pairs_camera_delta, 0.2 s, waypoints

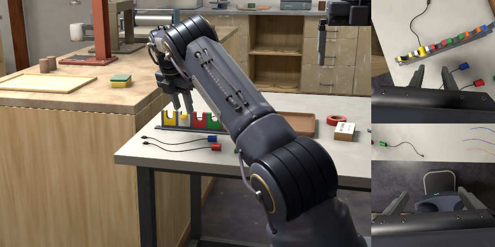R 347 -133 993, 2 95 31, 99 3 -15, 110. L -7 -48 1367, 21 77 61, 77 26 -59, 38. Camera 476, -1 -95 -31

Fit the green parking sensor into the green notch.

R: position x=+0 y=+0 z=+0 rotation rx=+0.1 ry=+0.0 rz=+0.0 | L: position x=+6 y=+0 z=-12 rotation rx=-1.6 ry=+7.6 rz=+4.0
